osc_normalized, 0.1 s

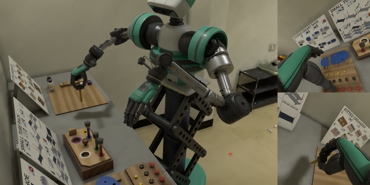R 385 -368 187, 1 -2 -100, 86 -52 2, 15, tips 15 31 124, 24 62 126, 6 60 125, -10 42 56, -22 42 51. L 457 229 314, 0 0 -100, -100 0 0, 96, tips 15 12 123, 21 -106 124, 4 -106 125, -13 -107 122, -28 -104 102. Base. Camera 995 864 844, -57 -68 -46, -76 65 -1

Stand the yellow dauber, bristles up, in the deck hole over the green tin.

[0.037, 0.072, 0.006, -0.007, 0.004, 0.043, 1.00, 0.000, 0.000, 0.000, 0.000, 0.000, 0.000, 0.000, 0.000, 0.000, 0.000, 0.000, 0.000, 0.000, 0.000, 0.000, 0.000, 0.000, 0.000, 0.000, 0.000, 0.000, -1.00, 0.000, 0.000, 0.000, 0.000, 0.000, 0.000, 0.000, 0.000, 0.000, 0.000, 0.000, 0.000, 0.000, 0.000, 0.000, 0.000, 0.000, 0.000]
